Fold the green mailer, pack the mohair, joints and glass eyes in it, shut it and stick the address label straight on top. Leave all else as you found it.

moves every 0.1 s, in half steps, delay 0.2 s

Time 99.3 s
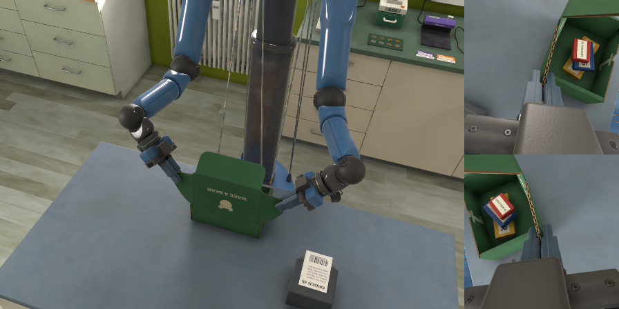C545 R472743461558566453440496420006e468709559 L543742439426567495496504600007e586707519

R524504517498560501500 L488504528497442500500
R526506516498558501500 L485506528497442500500
R526508516498558501500 L485506528498442501500
R528510515498558501500 L484508526498442501500
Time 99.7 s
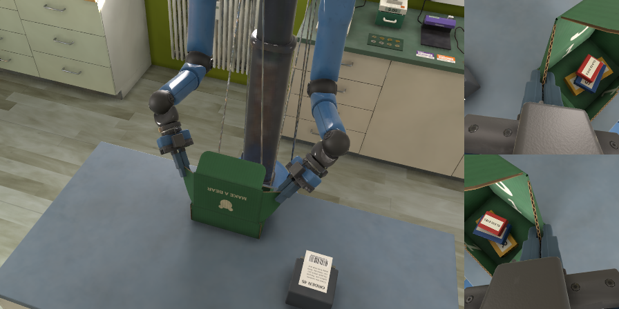C545 R476743466531566432411494454006e479716580 L542743446436566462453506588006e585715544

R528512512499558498500 L483510524500440503500
R529512509498558494500 L480510524501442504500
R530512508497558492500 L479512522502442506500
R530512503499558491500 L480512520503442510500
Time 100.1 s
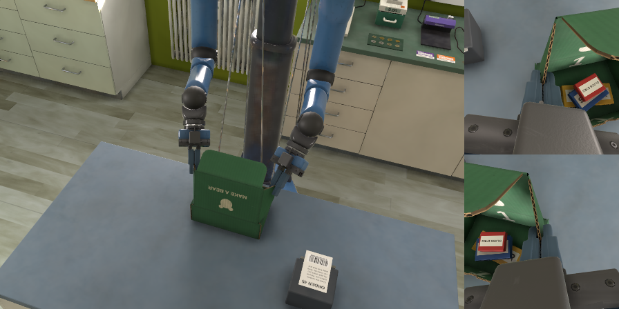C545 R482744469499565424400495496006e483717592 L539744452458565437420505559006e587717563

R528514505497554490500 L481514518504448512500
R522524514494532492500 L490522524500468510500
R515534524492510496500 L503534528496490508500
R510542527492500499500 L508542529496500505500
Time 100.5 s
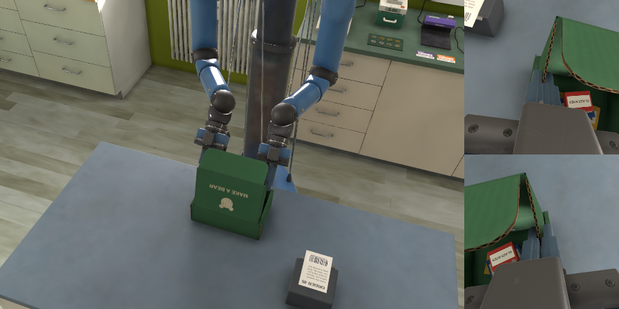C545 R488746471474564427407502536006e483717591 L535746456480563425403498523003e590716567

R509542523490498500500 L508544524496502505500
R507540517493498500500 L506540518495502504500
R505534511493498500500 L505536514497502502500
R502522503 L503524508
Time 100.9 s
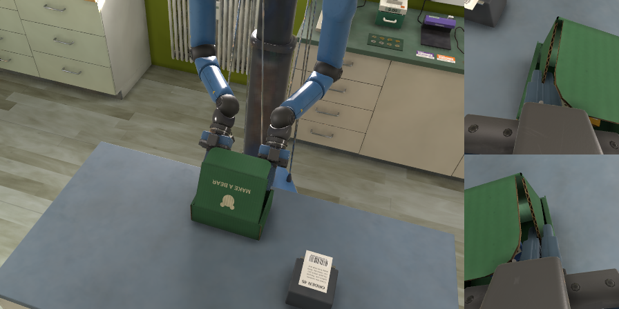C545 R490754477473558423407506536006e482717597 L537753462478557421403495523003e595715573

R500512500 L500514503503500500500
L500508500
hold
R500504497503500500514
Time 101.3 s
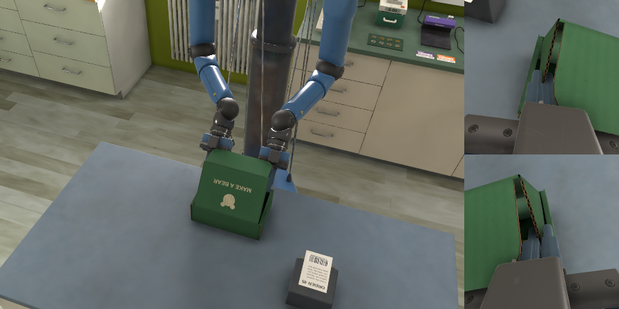C545 R491757478474555421407507535006e480717600 L537756463477555419403494523003e597715575

hold
hold
hold
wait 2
R502496503
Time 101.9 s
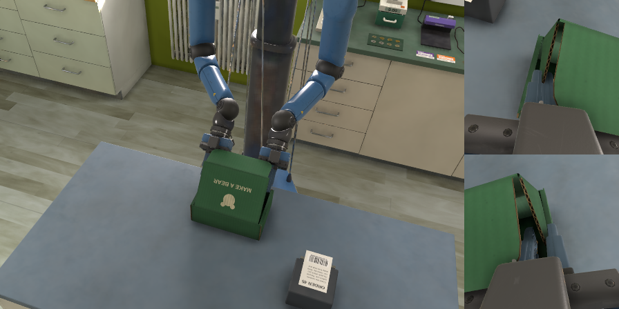C545 R490757478474556421407506535020e481717600 L537756463477555420403494523003e597715575

R512476533
R513456562502498503480
R472458560508488511500
R427468542514474519500
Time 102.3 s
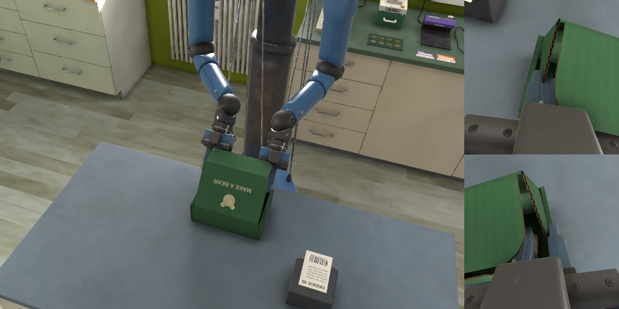C545 R492754483474556421407506535020e479716602 L537757463477555420403494523003e597715575

R433466526520464528500
R463456514523458535500
R494450505526452540500
R513446501529450541500
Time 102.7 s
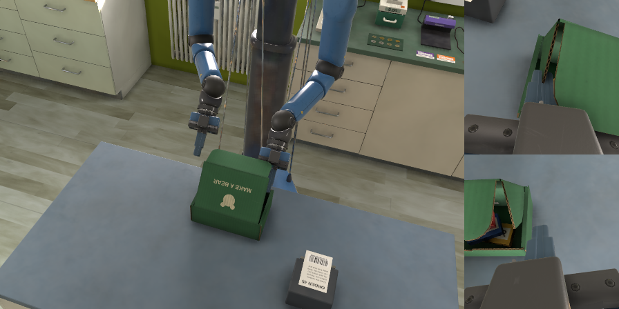C545 R481746492481562424402487514000e479714615 L537757463477555420403494523003e597715575

R528448495529448541500
R539452489528448542500
R556462479528448542500
R576474465529450541500
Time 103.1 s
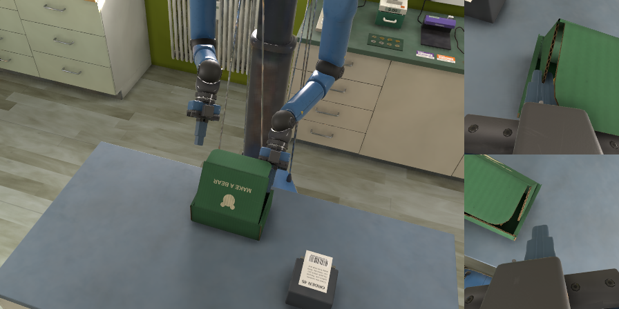C545 R484734491488572432413460472000e481715609 L537757463477555420403494523003e597715575

R592486453527454537500
R601496449525456534500
R605500447525458534500
R602502446523458532500
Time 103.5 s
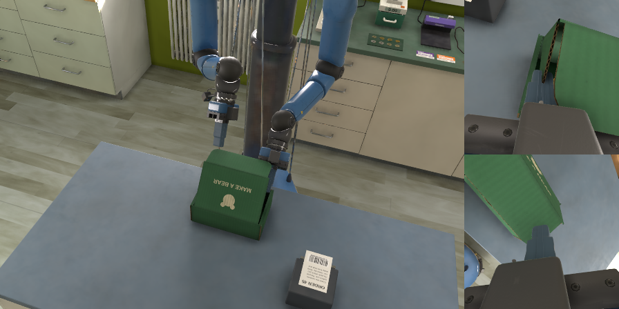C545 R502729484488582444444448436000e484717588 L537757463477555420403494523003e597715575

R570518464518470522500
R528542485 L500504500503500500518
R503538498
R496518501
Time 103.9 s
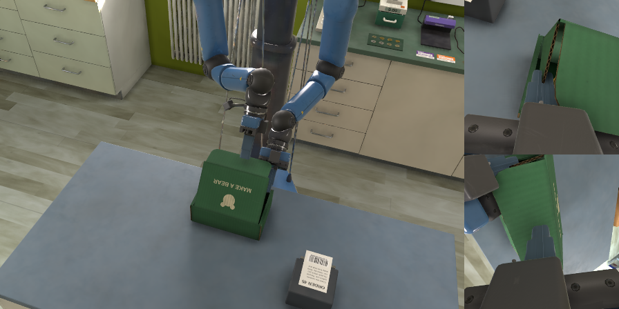C545 R520732474484587453474450417000e495713568 L537757463477555420403494524003e597715575

hold
L500500500
L508484524
L519460558502500499480
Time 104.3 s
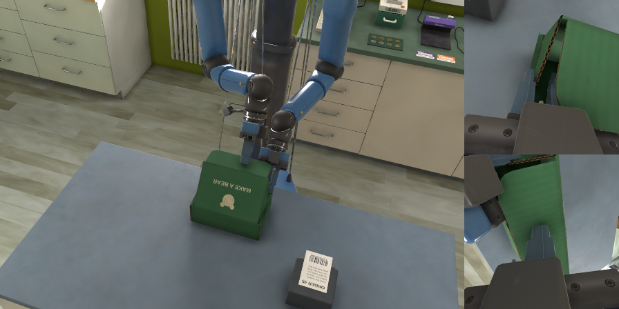C545 R520736474485587453473450418000e495713569 L537757463477556420403494523021e597715575

L531462547502506496500
L540482508503516493500
L546496482504520492500
L547498473503520490500
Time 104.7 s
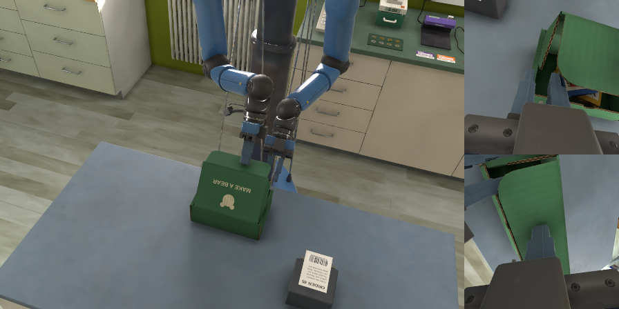C545 R520736474485587453473450418000e495713569 L542751471475557422404495527021e602713582

L537500473505524489500
R500500500 L525502477505528487500
L518502480505532487500
L515502480507534485500
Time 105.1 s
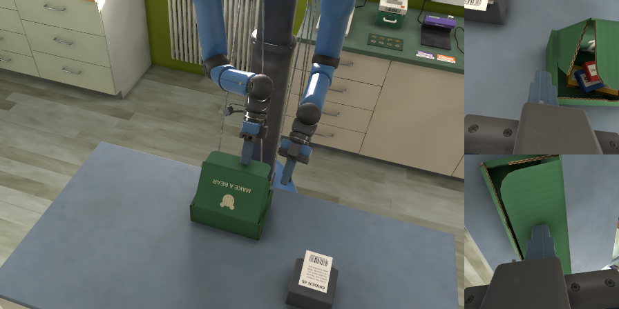C545 R520736474485587453473450418000e495713569 L551751466467562429410501543000e594713585

L507504475508542480500
L497506472510556476500
L491508470513564473500
L486508471513564471500
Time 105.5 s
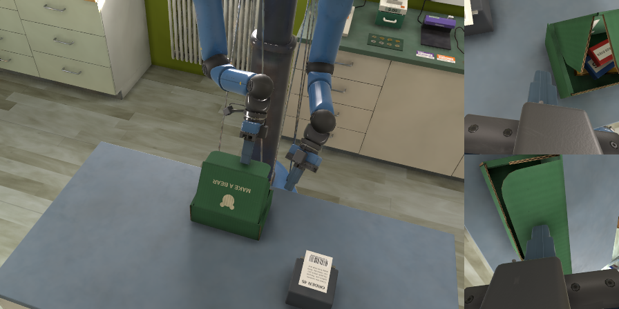C545 R520736474485587453473450418000e495713569 L553752461456571444427509568000e588715576

L483510473513564471500
L481510474513566471500
L477512475513566471500
L474516474513564471500
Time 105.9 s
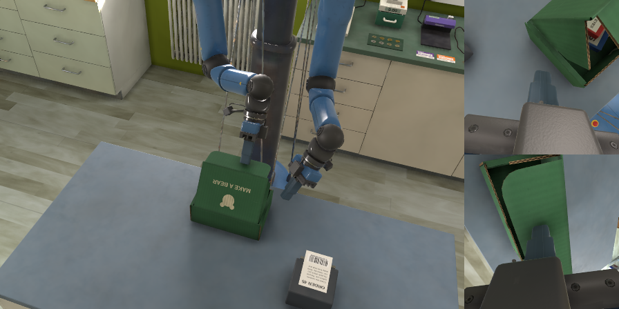C545 R520736474485587453473450418000e495713569 L550754455453584475470512595000e585716551

L463530475513560473500
L448546476510556476500
L457552484507538483500
L479550495
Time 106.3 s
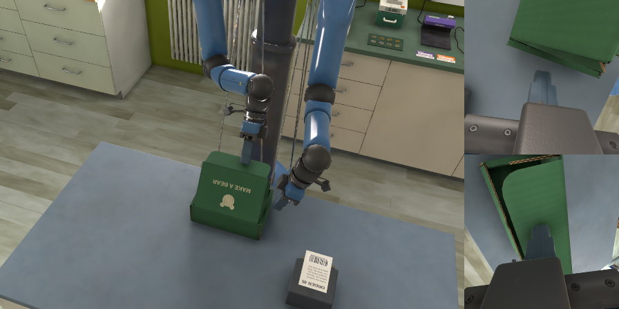C545 R520736474485587453473450418000e495713569 L544758450464593501514505599000e580711527

L497536502
hold
hold
hold
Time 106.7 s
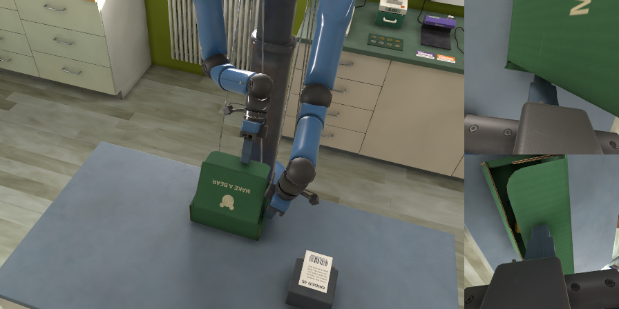C545 R520736475485587452473450418000e495713569 L538765447471595508531501595000e575706519

hold
hold
R500500493
hold
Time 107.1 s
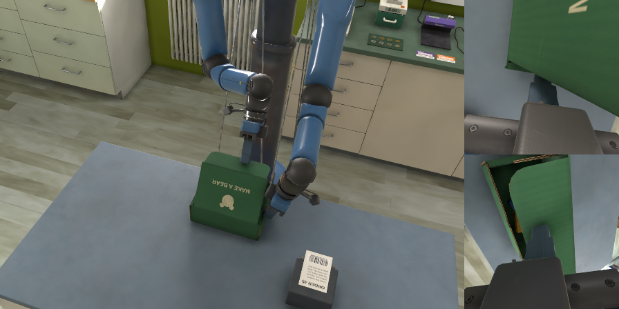C545 R520736475485587453473450418000e495713569 L538765447471595509531501595000e575706519

hold
R501530512
R500556524
R500558517
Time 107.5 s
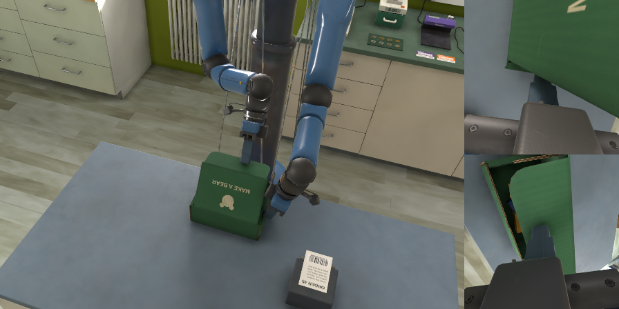C545 R520736475485587452473450418000e495713569 L538765447471595509531501595000e575706519

R498548501
R497538490
R494530485
R494524482
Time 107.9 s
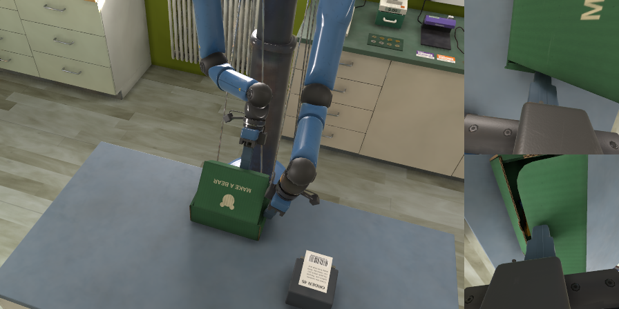C545 R520747478485587452473450418000e493714574 L538765447471595508531501595000e575706519

R494522485
R498530494
R501540504
R503548510
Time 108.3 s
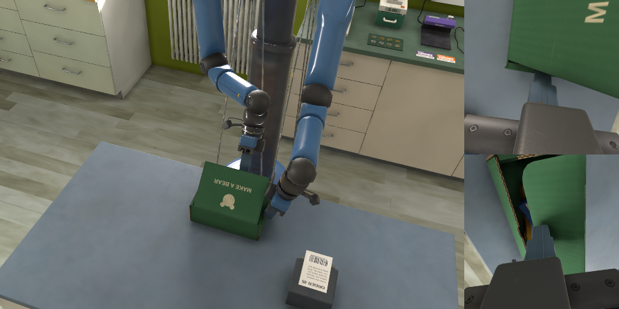C545 R519751476485587452473450418000e492714574 L538765447471595509531501595000e575706519

R504546509
R502534503
R500520500
R500510497
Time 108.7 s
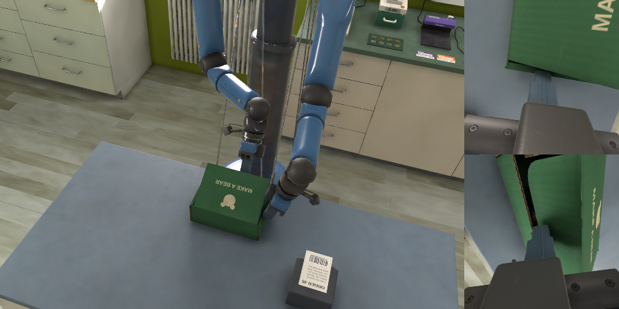C545 R520761479485587452473450418000e492715576 L538765447471595508531501595000e575706519

R499506496
hold
hold
R504490512 L512494499
R509472526 L525466490498498497526
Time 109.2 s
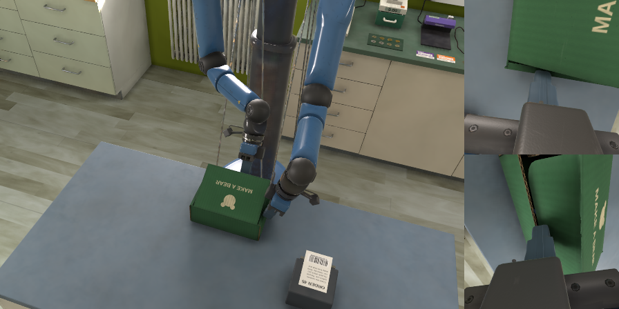C545 R520762479485587452473450418000e491715577 L538765447471595508531501595000e575706519

R497442512500500497500 L541468471474496501500
R481418494501498494500 L556494462449492505500
R472408485503498493500 L566506458437490506500
R470408482504498492500 L566506455435490505500
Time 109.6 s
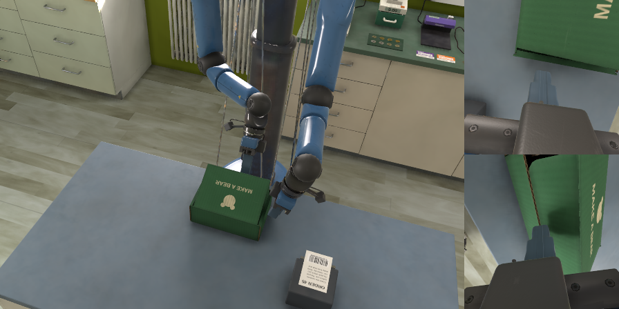C545 R520756482486587453473451417000e490716579 L543761444471596501530508595000e577708521

R469420473510498490500 L565506453435490505500
R467442465519498489500 L567506452436490507500
R471492457533498484500 L567502452434490508500
R478536456542498482500 L566500458436490507500
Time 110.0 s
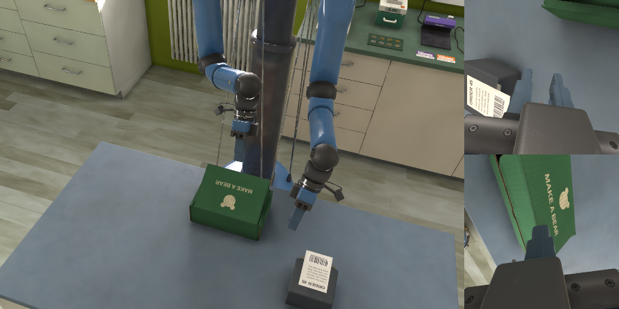C545 R514736478492590456471456415000e491714572 L557762434469584456523551583026e584714539

R485548466537498486500 L554500469447490506500
R491540477529500489500 L542500477461492504500
R492536481525500490500 L536496482465494503500
R492538486521500492500 L534496485470494502500
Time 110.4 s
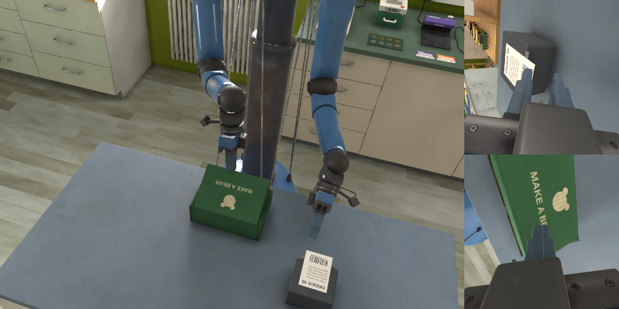C545 R509740469504598481469483406000e491708554 L570762425469556423515583554026e586716549

R501548504514500495500 L523500491481494501500
R508560521
R507564527
R505560521
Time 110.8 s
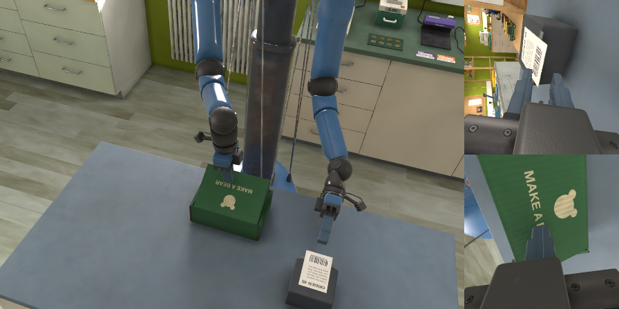C545 R508749467510599497468500405000e490704546 L577762422472538412512592536026e587716550

R504556512 L500500500
R501550504
R501532502
R500506500 L500500500
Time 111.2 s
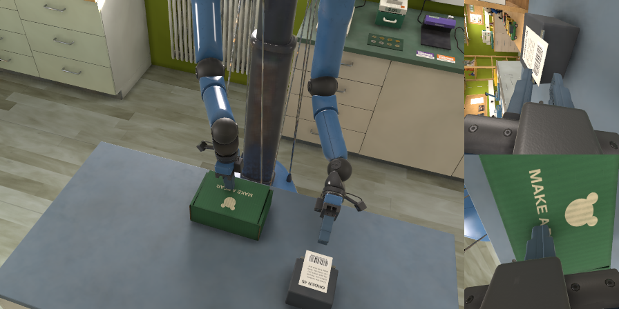C545 R509762471510599497468500405000e490707551 L577762422472538412511593536026e587716550

R500470500
R493432497499500498500
R468430483494500495500
R441456473490502490500
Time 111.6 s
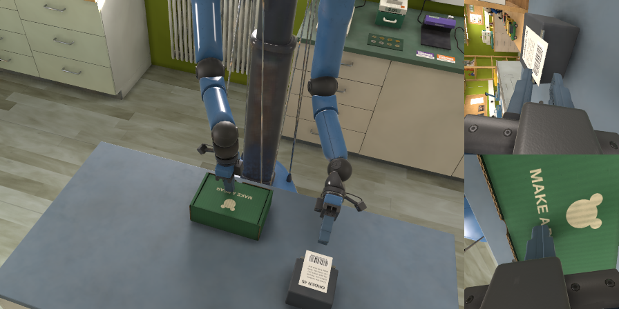C545 R509762471510600497469500405000e490707552 L577762422472538412511593536026e587716550

R427468466486502488500
R423472464486502488500
R424472463487502489500
R432474467487502489500
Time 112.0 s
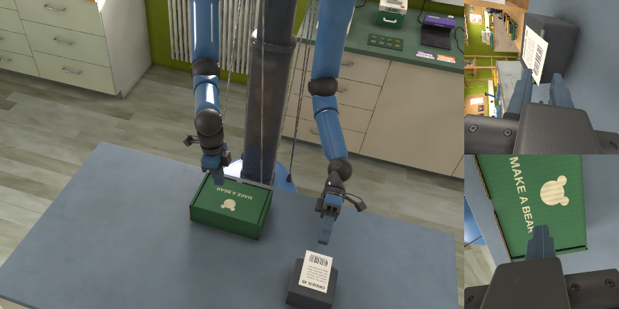C545 R501752467515599491468496405000e485707551 L577762422472538412511593536026e587716550

R459484480
R487494495
R500498500
hold
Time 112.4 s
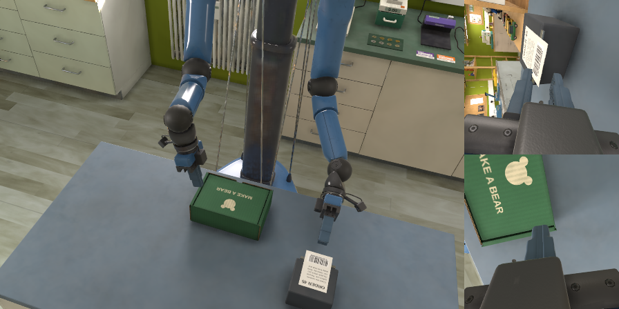C545 R485746460523596482466490407000e479705548 L577762422472538412511593536026e587716550

hold
hold
R500500503
R499500506
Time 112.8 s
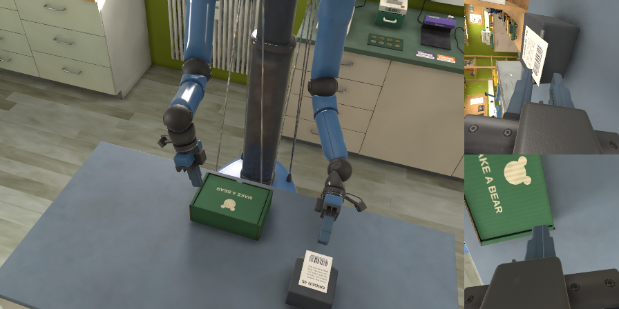C545 R485746459523596482466490406000e479705548 L577762422472538412511593536026e587716550

R501500504
hold
R501498502
hold
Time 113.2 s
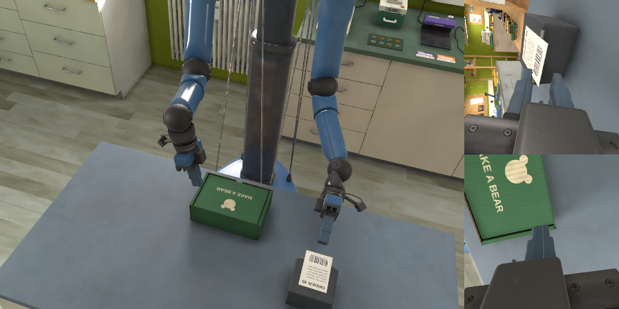C545 R485746460523596482466490407000e479706549 L577762422472538412511593536026e587716550

L499502496
L492510479
L486514463
L485512462
L489510468
